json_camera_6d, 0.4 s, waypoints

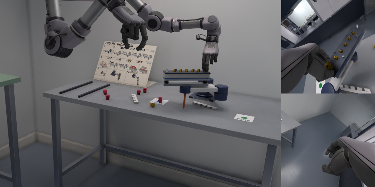R -25 -166 1118, -3 96 28, 89 15 -43, 32, tips 15 23 124, 23 71 125, 5 71 125, -11 40 66, -27 37 59. L 340 -132 1676, -3 96 28, 29 -26 92, 24, tips 15 -27 124, 22 -65 125, 5 -66 125, -12 -42 56, -28 -39 51. Base. Camera 564, 3 -96 -28
{"right": {"position": [-0.025, -0.166, 1.118], "rotation": [0.458, -0.239, 0.856, 0.889, 0.153, -0.433], "gripper": 0.032, "thumb": [0.015, 0.023, 0.124], "index": [0.023, 0.071, 0.125], "middle": [0.005, 0.071, 0.125], "ring": [-0.011, 0.040, 0.066], "little": [-0.027, 0.037, 0.059]}, "left": {"position": [0.340, -0.132, 1.676], "rotation": [-0.955, -0.113, 0.273, 0.294, -0.258, 0.921], "gripper": 0.024, "thumb": [0.015, -0.027, 0.124], "index": [0.022, -0.065, 0.125], "middle": [0.005, -0.066, 0.125], "ring": [-0.012, -0.042, 0.056], "little": [-0.028, -0.039, 0.051]}, "base": [0.000, 0.000, 0.000]}

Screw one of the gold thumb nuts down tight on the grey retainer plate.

{"right": {"position": [-0.025, -0.166, 1.117], "rotation": [0.448, -0.240, 0.861, 0.893, 0.153, -0.423], "gripper": 0.032, "thumb": [0.015, 0.023, 0.124], "index": [0.023, 0.070, 0.125], "middle": [0.005, 0.071, 0.125], "ring": [-0.012, 0.040, 0.065], "little": [-0.027, 0.038, 0.059]}, "left": {"position": [0.340, -0.131, 1.675], "rotation": [-0.905, 0.089, -0.416, -0.424, -0.273, 0.864], "gripper": 0.030, "thumb": [0.015, -0.024, 0.123], "index": [0.022, -0.068, 0.125], "middle": [0.005, -0.070, 0.125], "ring": [-0.012, -0.042, 0.056], "little": [-0.028, -0.039, 0.051]}, "base": [-0.001, 0.000, 0.000]}
